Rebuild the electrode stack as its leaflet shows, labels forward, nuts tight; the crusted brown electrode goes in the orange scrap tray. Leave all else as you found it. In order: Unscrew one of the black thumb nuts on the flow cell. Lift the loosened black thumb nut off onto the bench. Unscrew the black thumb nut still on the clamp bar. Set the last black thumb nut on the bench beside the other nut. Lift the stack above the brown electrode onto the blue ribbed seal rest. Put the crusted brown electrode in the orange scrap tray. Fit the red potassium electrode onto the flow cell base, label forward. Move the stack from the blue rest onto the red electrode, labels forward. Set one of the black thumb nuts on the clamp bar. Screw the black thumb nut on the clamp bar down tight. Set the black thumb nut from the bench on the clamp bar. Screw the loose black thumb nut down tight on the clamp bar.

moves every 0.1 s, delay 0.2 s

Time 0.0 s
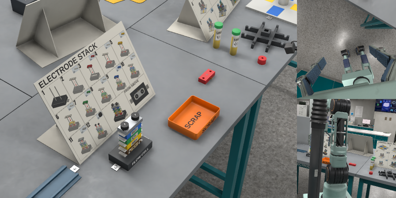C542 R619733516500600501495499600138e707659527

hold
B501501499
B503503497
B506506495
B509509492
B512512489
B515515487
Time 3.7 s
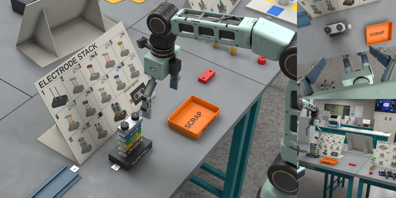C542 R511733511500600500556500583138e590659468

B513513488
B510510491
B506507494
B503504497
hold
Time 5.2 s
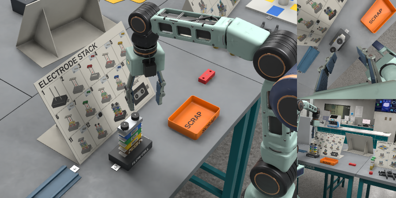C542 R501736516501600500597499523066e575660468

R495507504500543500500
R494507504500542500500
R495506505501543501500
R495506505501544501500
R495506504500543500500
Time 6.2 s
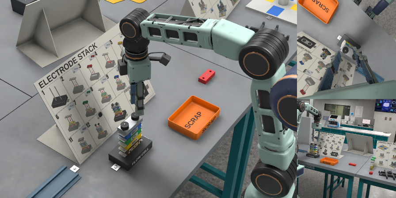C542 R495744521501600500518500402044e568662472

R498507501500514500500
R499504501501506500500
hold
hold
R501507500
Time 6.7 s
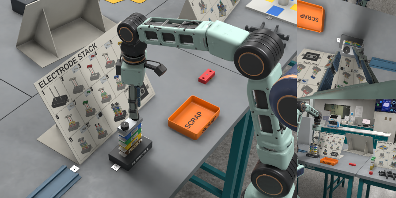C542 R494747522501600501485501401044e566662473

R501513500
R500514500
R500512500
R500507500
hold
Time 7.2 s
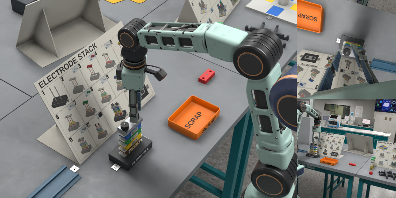C542 R494752522501600501486501401044e565663473

hold
R500500500500500501472
hold
hold
hold
hold
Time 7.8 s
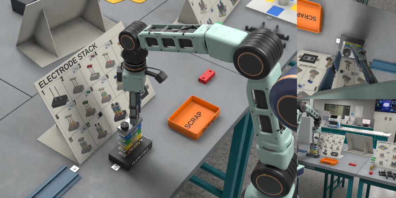C542 R494753522500600501486501401036e565663473

hold
hold
hold
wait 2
R500500501500477500500
R500500501500454500500
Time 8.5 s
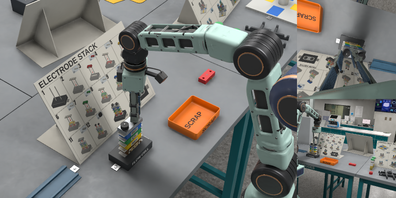C542 R494753521500600500486500401025e565663473

R500500501500445500500
R500500501500445500500
R500500501500445500500
R500500500500445500500
R500500500500445500500
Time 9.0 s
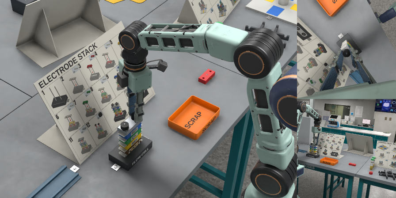C542 R494753522500600500557500418025e566663474

R501500500500445500500
R501500500500445500500
R501500500500445500500
R501500500500445500500
R501500500500444500500
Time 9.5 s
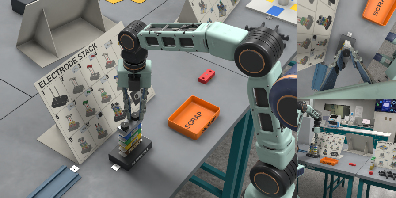C542 R494753522500600500598500518025e566663476

R502500500500445500500
R502500500500445500500
R502500500500445500500
R502500501500445500500
R502500501500446500500
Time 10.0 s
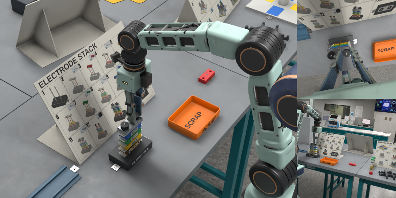C542 R494753522500600500544500590025e567663477

R502500501500445500500
R502500501500445500500
R502500501500445499500
R502500501501446499500
R502500501501445500500e504501506
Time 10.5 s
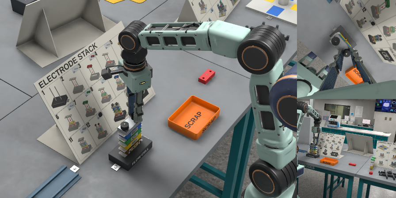C542 R494753521500600500444500583025e568663478

R502500502500445500500
R502500502500445500500
R501500502501446500500
R501500502501450500500
R501500502500468500500
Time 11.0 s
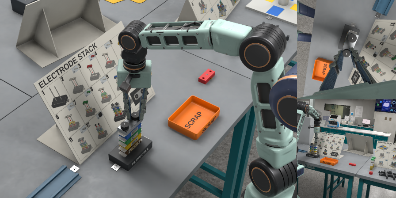C542 R494753521500600500400500493025e570663481

R501500502500489500500
hold
hold
R501500501501502500510
R501500501501508500509
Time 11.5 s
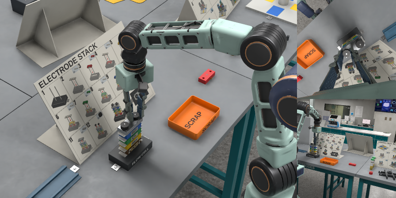C542 R494753521500600500415500447025e570664482

R500500500500526500500
R499500499500545500500
R500500500500554500500
R500500500500556500500
R500500500500555500500
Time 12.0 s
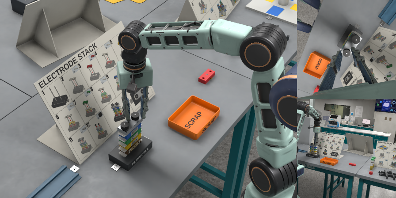C542 R494753522501600501400501493034e570663481

R500500500500555500500
R500500500500554500500
R500500500500554500500
R500500500500555500500
R500500500500555500500
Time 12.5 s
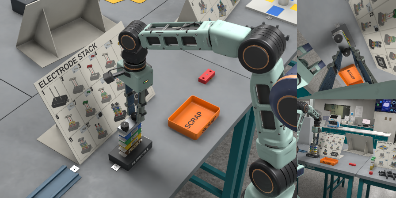C542 R494753522500600500444500583034e569663479

R500500500500555500500
R500499500500555500500
R500500500500555500500
R500500500500555500500
R500500500500555500500
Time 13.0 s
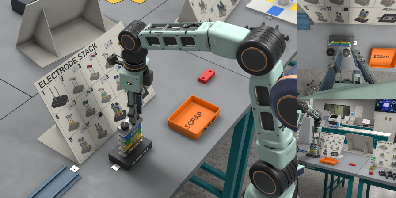C542 R494753522500600500543500590034e568663477

R500500500500555500500
R500500500500555500500
R500500500500555500500
R500500500500556500500
R500500500500555500500
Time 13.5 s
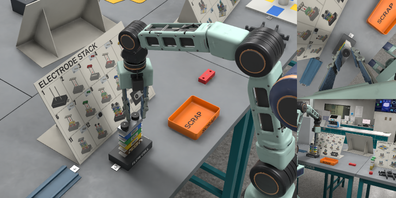C542 R494753522500600500600500508034e567663476

R500500500500554500500
R500500500500555500500
R500500500500555500500
R500500500500555500500
R500500500500556500500
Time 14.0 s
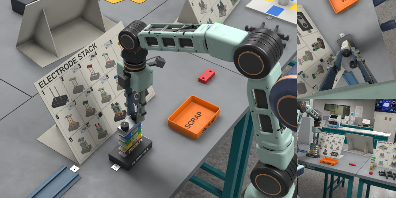C542 R494753522500600500558500418034e566663474

R500500500500552500482
R500500500500533500500
R500500500500511500500
R500500501500482500500
R500500501500457500500
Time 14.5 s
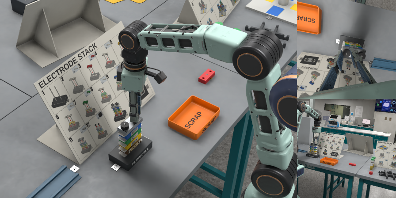C542 R494753521500600500479500402025e565663473

R500500501501446500500
R500500501500445500500
R500500500500445500500
R500500500500445500500
R500500500500445500500
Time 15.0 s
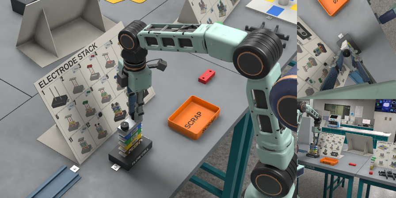C542 R494753522501600500559500419024e565663474

R500500500500445500500
R501500500500445500500
R501500500500446500500
R501500499500445500500
R501500499500445500500
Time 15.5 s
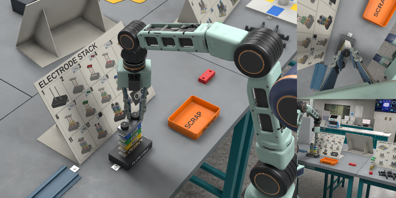C542 R494753522501600500598499521024e566663475

R501500499500445500500
R502500500500444500500e504499506
R502500500500444500500
R502500500500445500500
R502500500500445499500
